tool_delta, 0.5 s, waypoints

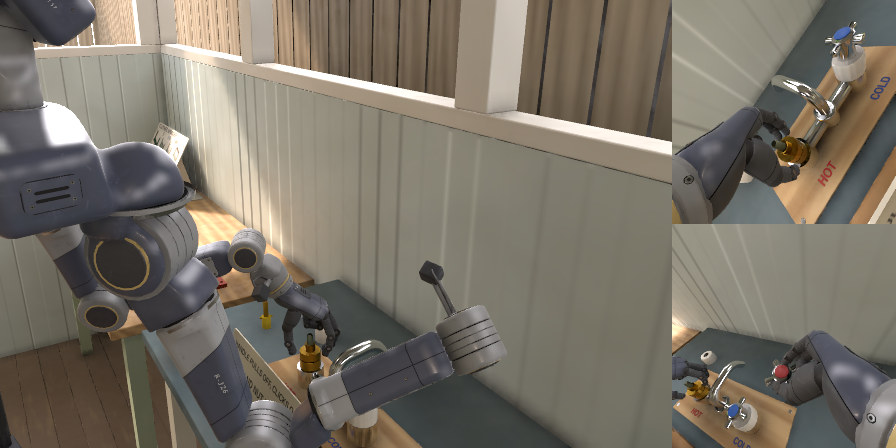R 159 520 824, -42 70 57, 80 0 59, 12, tips 14 28 124, 15 64 125, 6 45 62, -10 43 55, -22 42 51. L -54 648 1034, -1 100 0, -100 -1 -7, 49, tips 15 -14 124, 24 -78 125, 6 -79 126, -10 -41 62, -21 -40 56. Base. Camera 740, 0 35 94, 100 0 0

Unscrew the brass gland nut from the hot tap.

R500500500500500500488t505537484i508461478m500500500r500500500l500500500 L500499500500499619497t500499500i500500500m500501500r500500503l501500503 B500500500
